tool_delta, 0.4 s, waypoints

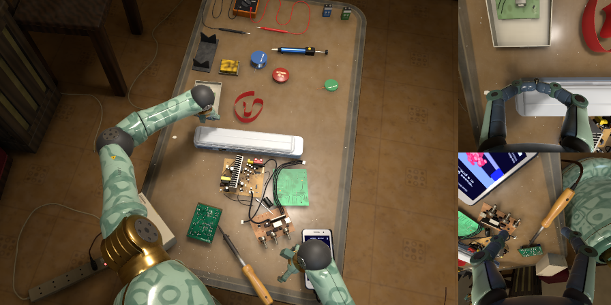R 130 1043 210, -21 97 10, -46 0 -89, 61, tips 0 -37 96, 0 36 97. L -71 1118 652, 3 98 22, 98 1 -18, 0, tips 0 6 84, 0 -3 85. Camera 1175, 0 90 43, 100 1 0

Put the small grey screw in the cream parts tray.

R500500500t500500500i500500500 L555478548500505491500t500496498i500506495
